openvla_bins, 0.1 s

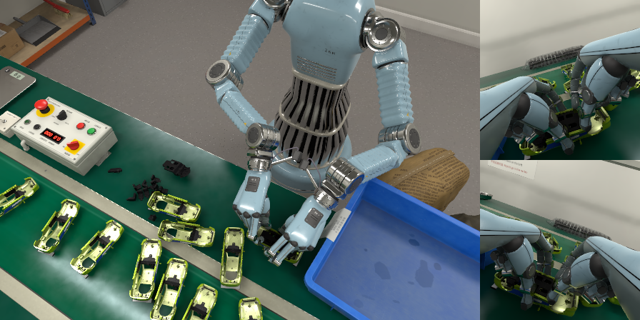R 61 186 898, 30 73 61, -42 67 -60, 4, tips 18 67 127, 16 110 127, 6 65 81, -10 64 58, -22 63 51. L 95 211 901, -38 39 84, 47 -70 54, 49, tips 15 -54 128, 25 -120 128, 7 -120 127, -10 -64 58, -22 -63 51. Camera 898, -1 -57 -82

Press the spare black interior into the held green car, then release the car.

127 128 128 128 128 128 0 128 128 128 128 128 128 128 128 128 128 128 128 128 128 128 128 128 128 128 128 128 82 128 128 128 128 128 128 128 128 128 128 128 128 128 128 128
